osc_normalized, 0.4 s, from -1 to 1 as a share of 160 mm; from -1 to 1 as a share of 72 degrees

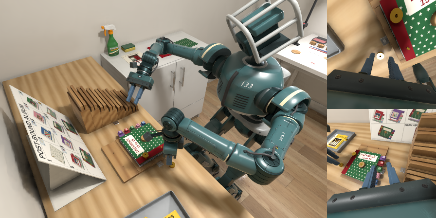R 515 -200 146, 67 46 -58, 57 -82 0, 28. L 494 86 58, 1 0 -100, -59 -80 0, 36. Base. Camera 775 483 749, -39 -63 -67, -86 51 2

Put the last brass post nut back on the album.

[0.000, 0.000, 0.000, 0.000, 0.000, 0.000, 0.49, -0.047, 0.042, -0.015, -0.002, 0.003, 0.133, 0.34, 0.000, 0.000, 0.000]
